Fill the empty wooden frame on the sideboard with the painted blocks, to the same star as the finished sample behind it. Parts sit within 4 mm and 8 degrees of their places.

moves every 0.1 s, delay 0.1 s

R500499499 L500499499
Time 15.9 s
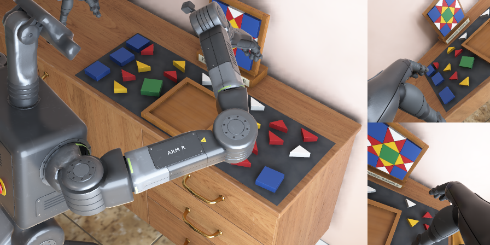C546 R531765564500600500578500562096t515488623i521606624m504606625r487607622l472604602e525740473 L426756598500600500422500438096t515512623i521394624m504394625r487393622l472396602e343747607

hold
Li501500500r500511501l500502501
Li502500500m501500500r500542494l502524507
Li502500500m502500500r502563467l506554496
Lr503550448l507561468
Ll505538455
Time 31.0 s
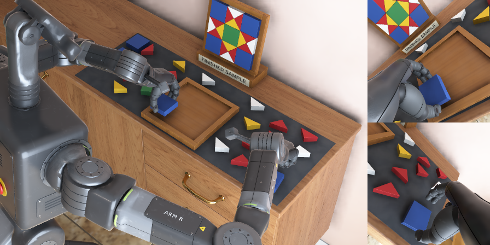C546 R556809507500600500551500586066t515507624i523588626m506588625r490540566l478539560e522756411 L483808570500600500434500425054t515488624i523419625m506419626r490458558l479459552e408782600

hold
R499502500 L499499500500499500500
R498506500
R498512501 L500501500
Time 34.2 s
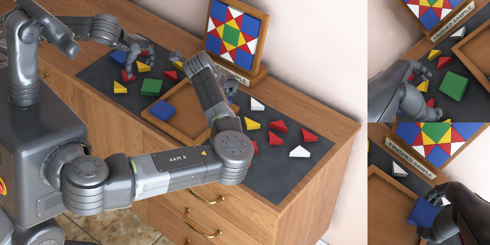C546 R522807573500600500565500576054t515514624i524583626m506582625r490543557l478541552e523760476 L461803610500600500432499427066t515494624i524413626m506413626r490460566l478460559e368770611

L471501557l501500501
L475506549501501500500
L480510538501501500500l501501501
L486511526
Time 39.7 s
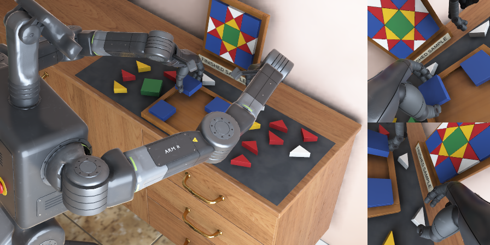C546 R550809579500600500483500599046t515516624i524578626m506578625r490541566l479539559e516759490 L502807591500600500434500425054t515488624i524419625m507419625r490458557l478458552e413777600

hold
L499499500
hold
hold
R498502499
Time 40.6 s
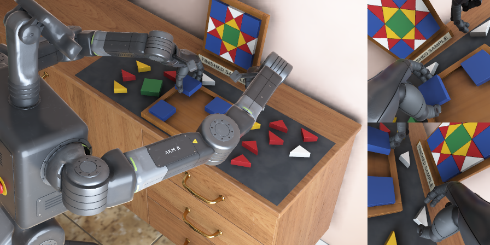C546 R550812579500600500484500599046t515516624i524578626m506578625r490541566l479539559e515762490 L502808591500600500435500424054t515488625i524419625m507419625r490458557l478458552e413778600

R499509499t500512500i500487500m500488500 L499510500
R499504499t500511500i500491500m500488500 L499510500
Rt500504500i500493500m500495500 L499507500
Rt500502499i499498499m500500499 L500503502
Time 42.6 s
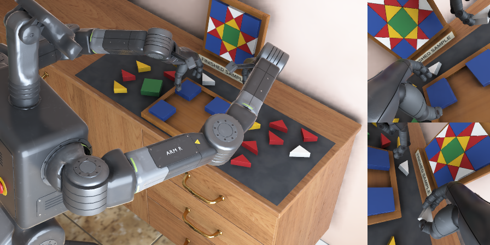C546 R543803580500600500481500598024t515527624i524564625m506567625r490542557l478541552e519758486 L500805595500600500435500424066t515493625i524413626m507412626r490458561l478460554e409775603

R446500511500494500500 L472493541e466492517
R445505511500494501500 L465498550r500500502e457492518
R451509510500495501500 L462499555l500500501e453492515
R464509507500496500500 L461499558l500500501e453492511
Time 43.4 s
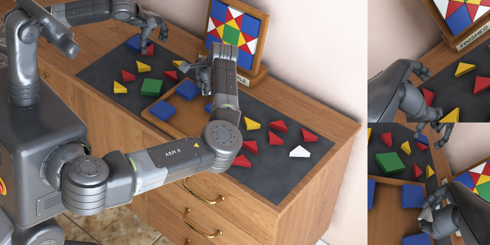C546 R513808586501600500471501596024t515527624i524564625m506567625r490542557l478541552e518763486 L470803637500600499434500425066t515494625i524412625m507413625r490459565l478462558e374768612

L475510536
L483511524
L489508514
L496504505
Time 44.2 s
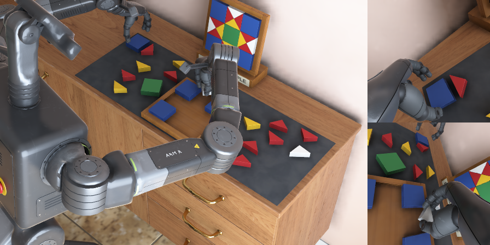C546 R513808586500600500470500596024t514527625i524563625m506567625r490542557l478541552e518763486 L460809652500600500434500425066t515494625i524412625m507413625r490460566l478461559e368768611

R499499498500502500500 L500502499
R499499498500504500500 L500507498
R500500498500505500500 L501512498
R500501498500504500500t501507498i500498500 L501515498501499500500t500499500i500502500m500503500
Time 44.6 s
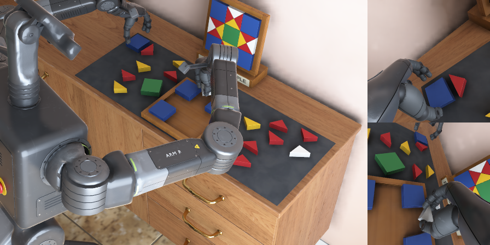C546 R513808585500600500475500597024t514527625i524563625m506567625r490542557l478541552e518763485 L460811652500600500434500425066t515494625i524412625m507413625r490460566l478461559e368770611

R500503498 L501512499t500494500i500508500m500508500
R499505499500501500500 L500509498t500490500i500511500m500510500
R500504499 Li500505500m500505500
R500503500 Lt500501500m500501500
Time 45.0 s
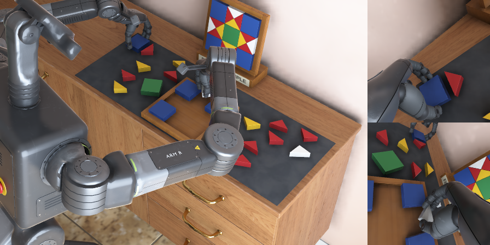C546 R513810585500600500477500597023t515527624i524564626m506567625r490542557l478541552e518764485 L460816652500600500435500424054t515489625i524420626m507419625r490460566l478461559e368771610

R501501500 Lt500497500i499502500m500502500r500500499
R501500501 Lt501495499i499504499m500504499r500500497l501500497
R502499501 Lt501494499
Rt501505499m500496499 L500498499t500493499i500504499m500505499r500500497
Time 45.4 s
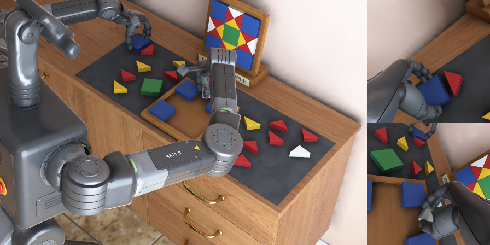C546 R514811586500600500477500597023t515527624i524564626m506567625r490542557l478541552e517765485 L460816652500600500435500424054t515489625i524420625m507420625r490460564l479461558e368771610

R500499499t500502500i500499500m500499500 L500492499i500504500r500500497l501499498
Rt500499500i500501500m500501500 L500485499t500492500l501499498
Rt500499500i500502500m500501500 L501477497r500500497l500500498
Rt500498500i500502500m500502500 L501474494r500499497l500500498
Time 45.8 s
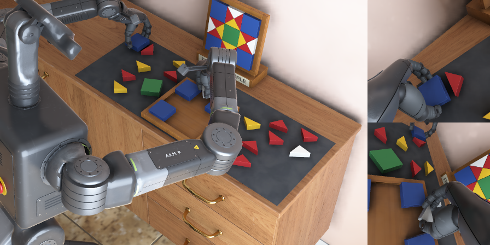C546 R514811586500600500477500597025t515526624i524564626m506568625r490542557l478541552e517765486 L460813652500600500435500424054t515489624i524421625m507420625r490460561l479460555e368770611

Rt500497500i500503500m500502500 L504475488e504491503
Rt500494500i500508500m500506500r500499501l500500501 L507478482
R500496499t500493500i500512499m500508500r500500502 L510486474r500499499l500499499
R501492498t500495500i499513499m501504500r500499506l501497503 L513493467
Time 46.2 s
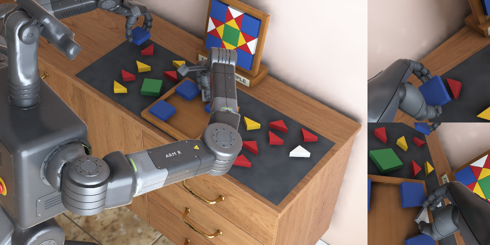C546 R514811586500600500477500597034t515522624i524568625m506573625r490542558l478541553e517764486 L462804647500600500435500424054t515489625i524420625m507420625r490459558l479460553e370767612

R504486496500502500500i499507500l501498505 L517498459
R510482493500504500500t500504500i500497500m501497500r500499506l500499506 L519499451
R520483487500508500500i500496500m500495500e508488488 L522499444
R530488481500512500500i500495500e510490482 L524498440
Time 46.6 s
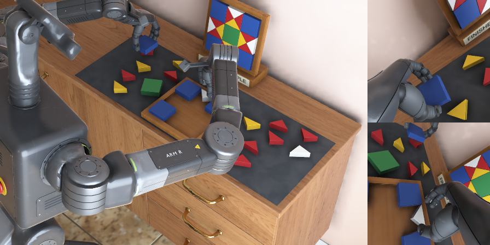C546 R517805585500600500481500598040t515520624i524576625m507574625r490541565l479539558e520761483 L470803629500600501435501424054t515489625i524420625m507420625r490458558l478459552e377771611

R542493474500516500500i500496500e511494476 L526498436
R548498470500519500500t500503499i500499500l501500500e510497473 L526498436
R553499467500521500500t500501500i500499500 L526500435
R553499467500521499500t500501500m500499500 L525499436e549507484
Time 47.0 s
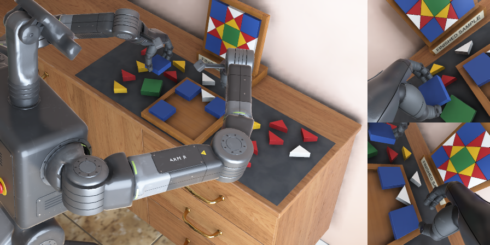C546 R535803574500600500506500600033t515524624i524573625m506571625r490540566l479539560e525759472 L482803603500600501435501424054t515489625i524420625m507420625r490458558l478459552e395775608

R553500467500521499500t501505499i500497500m500497499r500500498l500500498 L525499436e550505481
R551501469500520500500t501500500i500501500m500499500r500499500l499500500 L525498438
R545505473500518500500t500498500i500499500m500501500r500500501l500500501 L524499440499501501500
R535510478500514499500r500500501 L522499445
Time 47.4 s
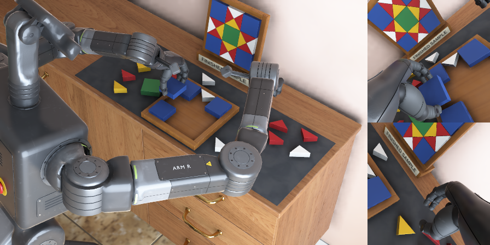C546 R558804562499600500535500594030t516526624i524572625m506569625r490540565l478539559e527759464 L493803577500600500435500424054t515489625i524420625m507420625r490458558l478459552e416777599

R523510485500510499500 L519500453
R514508491500506500500 L515502460e529495479
L511505468e522489486
R501500499 L509508475500500499500e517488490
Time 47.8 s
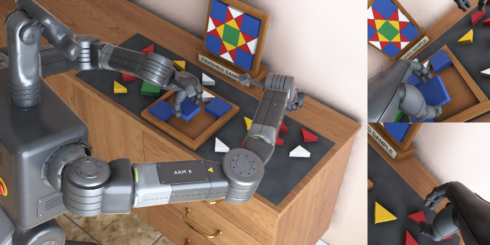C546 R568808556499600500547500588033t515523624i524571625m506571625r490540566l479539560e527760462 L502804558499600500434500425054t515489625i524420625m507420625r490458558l478459552e429776590

R498499500500500499500 L505509483e511492494
L503507490e506495497
L501504496e503498498
hold
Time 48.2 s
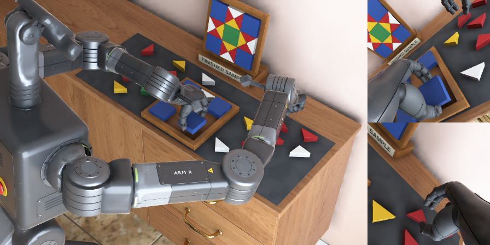C546 R568809556500600500547500588033t515523624i524571625m506571625r490540566l479539560e527760462 L504808552500600500434500425054t515489625i524420625m507420625r490458558l478459552e433774588

hold
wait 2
R499498501
L498499501
R498498501
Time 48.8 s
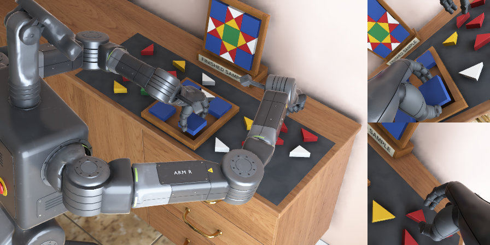C546 R568808557500600500547500588033t515523624i524571625m506571625r490540566l479539560e527760462 L505808552500600500434500425054t515489625i524420625m507420625r490458558l478459552e432774588

hold
hold
hold
R499502500 Le501496501
R499506500 L499499501
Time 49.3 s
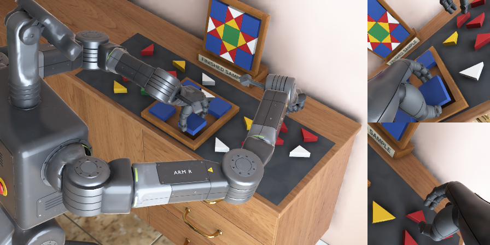C546 R567808557500600500547500588033t515523624i524571625m506571625r490540566l479539560e527760462 L504808552500600500434500425054t515489625i524420625m507420625r490458558l478459552e432773588

R499512500 L499501502e500492503
R498515500t500502500i500498500m500497500 L499504502e499493503
R498514500t500507500i500493500m500492500 L499508502e499498502
R498509500t500511500i500489500m500489500 L499510501
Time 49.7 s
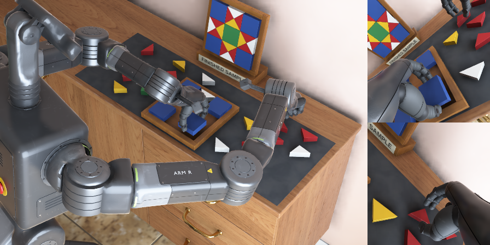C546 R567814557500600500547500588030t515524624i524569625m506569625r490540566l479539560e526763463 L504809553500600500434500425054t515489625i524420625m507420625r490458558l478459552e432771589

R499504500t500501500i499500500m500499500 L499509500
Rt500504499i500499499m500499499r500500498l500500498 L499506499
Rt501506498r500500497 L499503497
Ri500497500m500497499r500500497l501500497 L499500495
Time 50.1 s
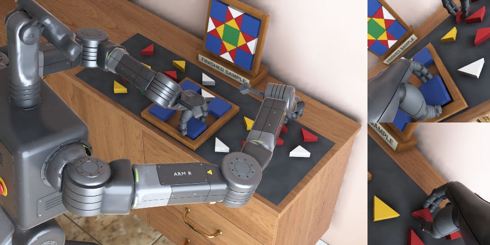C546 R567816557500600500547500588020t515529624i524565625m506564625r490540565l479539559e526764463 L504813552500600500434500425054t515489625i524420625m507420625r490458558l478459552e432773589

Rt500504499r500500497 L499499496
R499497500i499497499m500497499r500500497l501501497 L499500498t500494500i500502500m499503500
R499492500t500504499i499496499m500497499r500500497 Lt500498500i500501500m500501500
R498486500r500500497l500500498 Lt500501500i500499500m500499500
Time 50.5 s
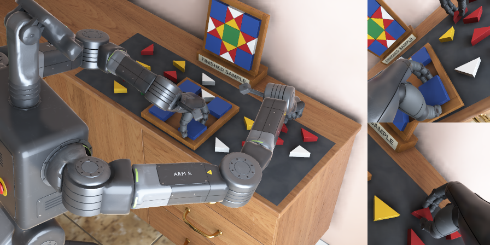C546 R568816557500600500547500588019t515530623i524564625m506563625r490540561l479540556e526763463 L505813551500600500434500425054t515489625i524420625m506420625r490458558l478459552e432773588

R498479500t500505499i500497499r500501498l500500498e502488501 Lt500502500i500499500
R498474500 Lt500502500i500498500m500498500
R497474501500499500500 Lt500503500i500498500m500498500
R494480502500496500500t500504500i499498500r499501499l500501499 Lt500504500i500497500m500497500
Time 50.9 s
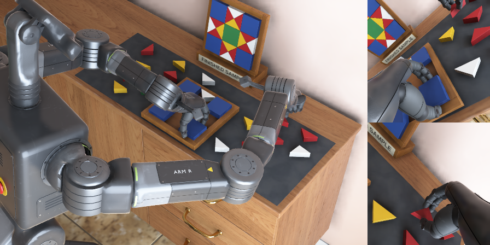C546 R567807557500600500547500588019t515530624i524564625m506563625r491541559l479540553e527758462 L505813551500600500434500425057t515490625i524418625m507418625r490458558l478459552e432773588

R487487505500491500500 L499497500
R478494509500485500500 L499493500t500504500
R468498513500478500500 L498485501t500501500i500498500m500499500r500500502l500500501
R460498516500472500500 L497479503500501500500t500497500i500503500m500503500r500501508l500502507
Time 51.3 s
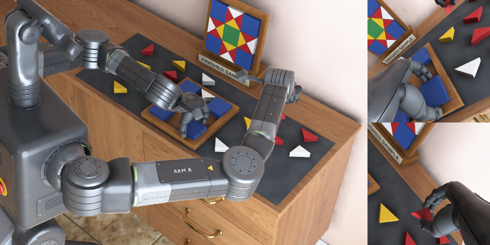C546 R561803559500600500532500595019t515530624i523564625m506563625r490542558l478541553e527759463 L505812551500600500434500425063t515494625i524416625m507416625r490458558l478459552e433772589

R453499519499468500500 L496477509500504500500t500491500i500509500m500509500
R449499522500465500500 L494480515500508500500t500488500i500512500m500512500
R449499522500464500500t501506498e492503527 L490487524500513500500t500489500i500507500m500507500
R449499521500463500500e490501531 L487494532500516500500t500491500i500505500m500505500
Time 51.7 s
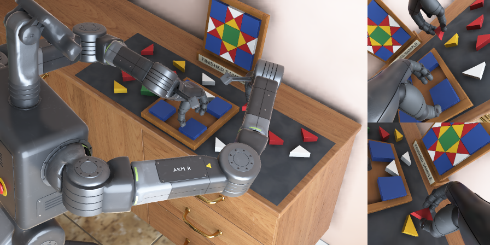C546 R541803567500600500485500599019t515530624i523564625m506563625r490542558l478541553e524761471 L503804556499600500428500430044t515485625i524425625m507426625r490459565l478461559e427768595

R451499520500465500500r500501499 L485497542500521500500t500499500e453492535
R453501519500467501500t500505499i500497499 L482498550500525500500t501495499i499505499m500505499r500500498l501499498e442491536
R460505516500472501500 L479498558500529500500t500498500i500501500m500501500r500500501l501500500e435491533
R469508512500478500500 L477499561499531500500t500496500i500501500m500502500r499500500e434492526
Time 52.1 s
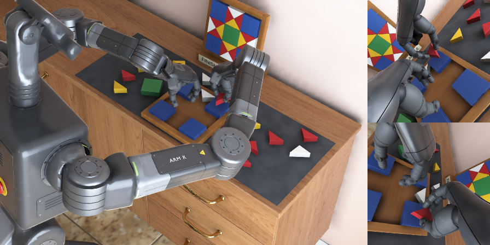C546 R521804575500600500439500580019t515530624i524564625m506563625r490542557l478541552e518761485 L496803574499600501410499457033t515478624i524430625m507430625r490459565l479461558e405764608

R479508507500485500500 L477499563499532499500t500499500i500499500m500499500r500500501e439491519
R487506504500491500500 L478499562500532499500e451489512
R494504500500496500500 L479498559500530499500t500501500e466489507
L480498556500529500500e480495503
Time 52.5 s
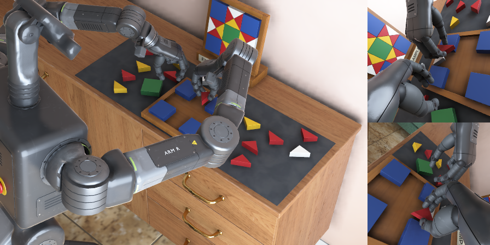C546 R513807578500600500425500566019t515530624i524564625m506563625r490542557l478541552e515763490 L486803600499600500400499501032t515477624i524429625m507430625r490459566l479461559e383760613

L480498557500530500500
L480499558500531500500
L480500555500529500500
L482501547500526500500
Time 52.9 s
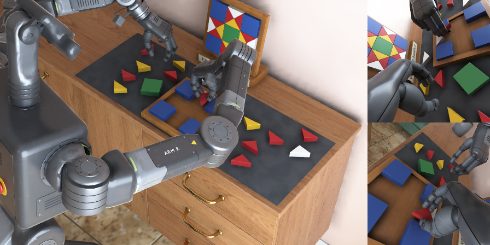C546 R513808578500600500425500566019t515530624i524564625m506563625r490542557l478541552e515763490 L477803625500600500409500542033t515477624i524429625m507429625r490459566l479461559e384761613

L486503537501522500500
L489508529501517500500
L492510521501512500500
L495509513501508500500
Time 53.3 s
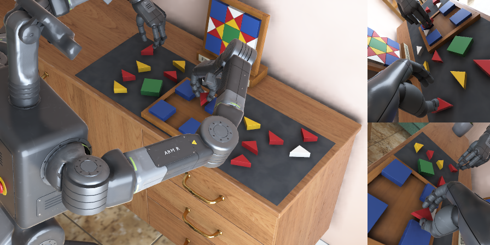C546 R513808578500600500425500566019t515530624i524564625m506563625r490542557l478541552e515763490 L470806640500600499425501566033t515477624i524429625m507429625r490459566l479461559e395760612

L497506507
L498502501501502501500
L499499499
hold
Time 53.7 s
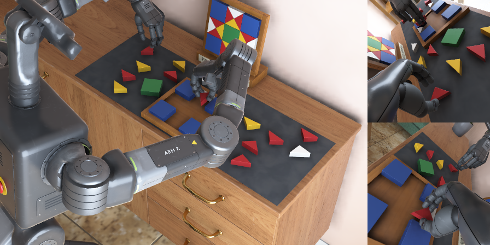C546 R513808578500600500425500566019t515530624i524564625m506563625r490542557l478541552e515763490 L469808643500600500429500570033t515477624i524429625m507429625r490459566l479461559e398760611

hold
hold
L500498498
R500499498 L501498496
hold
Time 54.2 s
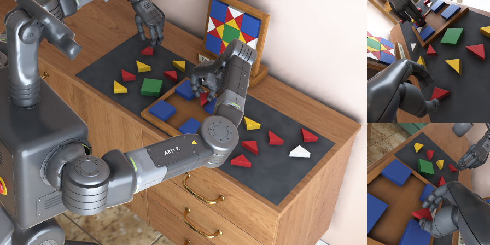C546 R513808578500600500425500566019t515530624i524564625m506563625r490542557l478541552e515763490 L470808643500600500429500570033t515477624i524429625m507429625r490459566l479461559e398760611

R501499498
hold
hold
R499499499500499500500 L499502499
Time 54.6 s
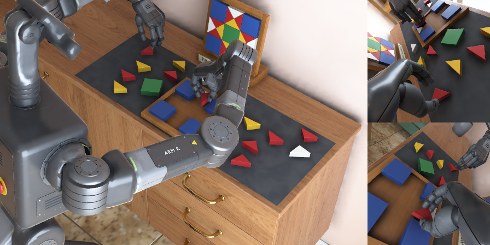C546 R514808578500600500425500566019t515530624i524564625m506563625r490542557l478541552e515763490 L470808642500600500429500570033t515477624i524429625m507429625r490459566l479461559e398760611

L499506499
R499500498500499500500 L500512499
R499501498 L500515499t500497500i500501500m500502500
R500503498 L499513499500499500500t500491500i500507500m500508500
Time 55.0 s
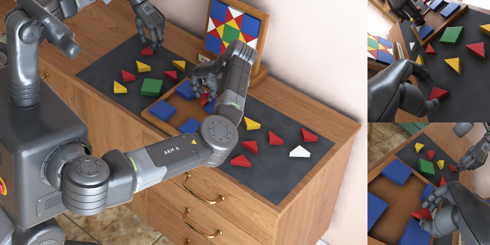C546 R513808578500600500424500565019t515530624i524564625m506563625r490542557l478541552e515763490 L470812643500600500429500570033t515477624i524429625m507429625r490459566l479461559e399762611

R501505499 L499509499t500489500i500510500m500511500
R503504501 L499504499t500495500i500510500m500505500
R506502503t501506498i499497499m500499500 Lt500500499i500499500m499500500
R506501503 Lt501495498i499499499m500501499r500500499
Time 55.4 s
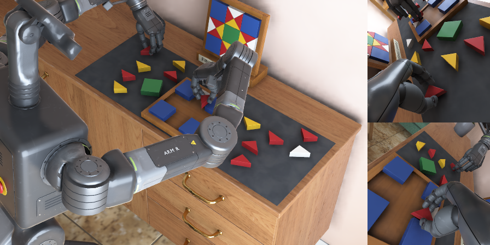C546 R514810578500600499424500565019t515530624i524564625m506563625r490542557l478541552e514763492 L470816643500600500428500570019t515471625i524437626m507437625r490459566l479461559e399764610

R503501502t501504499i499498499 Lt501493498i499500499r500500497l500500498
Rt500501500i500499500m500499500 Lt500496499
R501499499501499500500t500499500i501500500m500500499 L500497498r500500497l500500497
Rt500498500i500501500m500501500 L500492498r499500497
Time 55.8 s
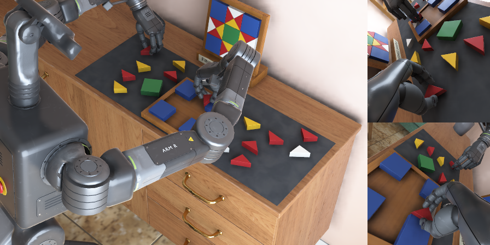C546 R516811579500600500424500565020t515530624i524565625m506564625r490542557l478541552e513763493 L470816643500600500428500570019t515470624i524435625m507436625r491459563l479461557e399764610

R499499499500500500500t500498500i500502500m500502500 L500486498l500499498e500491501
R499499498t500497500i500503500m500503500 L501478496r500499498
R499498498t500497500m500503500 L503474492
R500496498m500503500r500500502l500500502 L508475484
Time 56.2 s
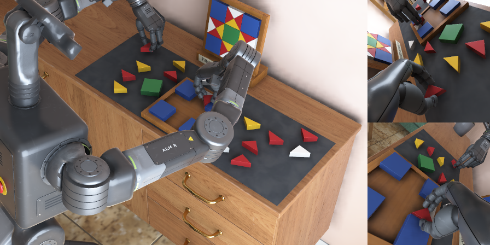C546 R516811580500600500424500565025t515527624i524567625m506566625r490542557l478541552e512763493 L470810642500600500428500570019t515470624i524435625m507436625r490459560l478460555e397760611

R500492498 L513479475
R500486496500497500500i500501500r500500503l500500503 L520486464500499500500
R500482492500494500500t500497500i500503500m500503500r500501503l500500503 L526493455500498500500t500496499l500499499
R501484486500488500500r500498505l500500502 L531497447e507504497
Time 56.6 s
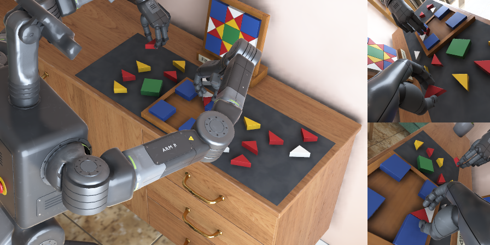C546 R516807579500600500422500562028t515526624i524568625m506569625r490542560l478541555e513761493 L477803631499600500428499569019t515470624i524435625m507436625r490459560l478460555e396760612

R502488479500482500500l500500502 L533498443500499499500e512503496
R503493472500475500500r500498503 L534499441500498499500i500502499r499500499e517503494
R504497466500470500500r500500502 L533499442t500495499i500503499m500503499l501500499e522504492
R505499462500466500500l500499501 L532500444499498500500r500499499e525503490
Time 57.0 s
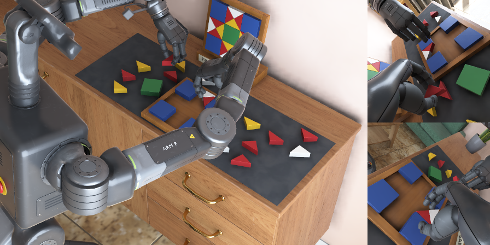C546 R517803570500600500407500537033t515523624i524571625m506571625r490540565l478541557e514759493 L492803608500600500426500567019t515470624i524435625m507436625r490459559l478459554e403761610

R505499460500464500500r500500501 L530501448r500499499e526503489
R505498459499463500500l501499501 L526504455500499499500r500499499l500500499e524504489
R505499459499463500500e505491494 L520509464e520506490
R505500462499464500500e507485490 L514509475500499500500r500500499
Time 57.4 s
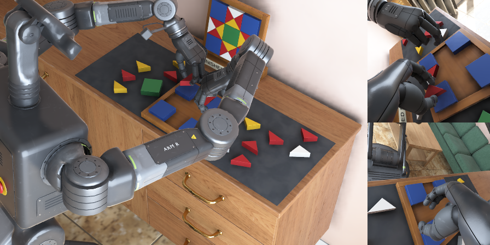C546 R520803554500600500401500487033t515523624i524571625m506571625r490540566l478540559e516757490 L504805588500600500425500566019t515470624i524435625m507437625r490458558l478459553e412762606

R504502463499467500500l500499501e509482488 L508507484500499500500
R503506469499472500500e508486489 L503504493
R502509475499478500500e505488492
R501511484499485500500e502494496
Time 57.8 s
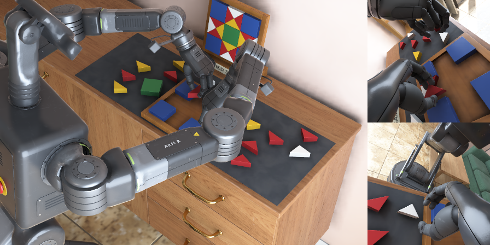C546 R522805540501600500417501445033t515523624i524571625m506571625r490540566l478539560e520751484 L508808583500600500424500565019t515470624i524435625m507437625r490458558l478459552e415764604

R501508490500491500500e501496499
R500505495500496500500
hold
hold
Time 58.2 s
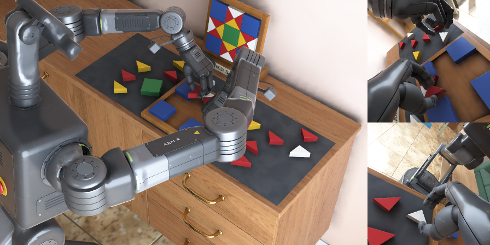C546 R523808537500600500424500435033t515523624i524571625m506571625r490540566l478539560e521749483 L508808583500600500424500565019t515470624i524435625m507437625r490458558l478459552e415764604

hold
hold
hold
L499499500
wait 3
R499502499 L499499500
R499507499 L499499501500499500500
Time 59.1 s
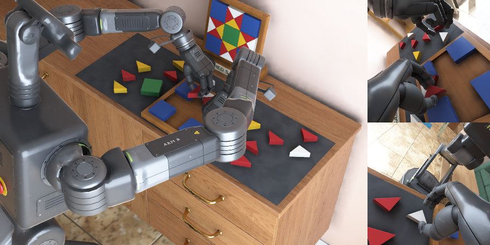C546 R523809537500600500423500436033t515523624i524571625m506571625r490540566l478539560e521750483 L508808583500600500424500565019t515470624i524435625m507437625r490458558l478459552e414764604

R499512499 L500500501
R499515499t500501500i500498500m500498500 L500502501
R499513499t500507500i500492500m500492500 L500504500
R499510499t500510500i500489500m500488500 L500505500
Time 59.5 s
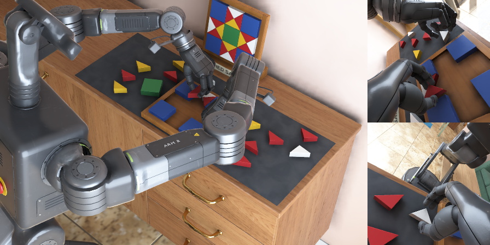C546 R523815537500600500423500436029t515525624i524568625m506568625r490540566l478539560e520753484 L508809584500600500424500565019t515470624i524435625m507437625r490458558l478459552e414764604

R499504499t500510500i500495500m500495500 L501505502
Rt500499500i499497500m500498500 L501503504
Rt500502499m500499499r500500499l501501499 L501501504
Rt500505499i499497499m500497499r500500497l501501497 L501501503t500496499i499502500
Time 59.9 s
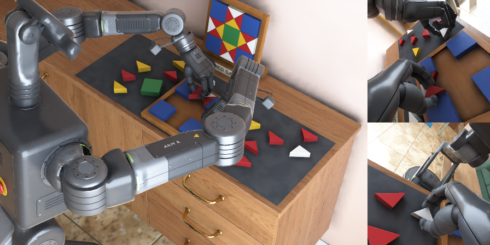C546 R523816537500600500424500436020t515528624i524563626m506563625r490540566l478539559e520754484 L508811585500600500424500565019t515469624i524435625m507437625r490458558l478459552e415765604

Rt501506499 L500500501500499500500t500499500i500501500m500501500
R499498499t501507499i500496499m500496499r500500497l500500497 Lt500501500i500499500m500499500
R499493499r500500497l500500498 L499500500t500502500i500499500
R500486500i499496499r500500497l500500498 Lt500502500i500498500m500498500
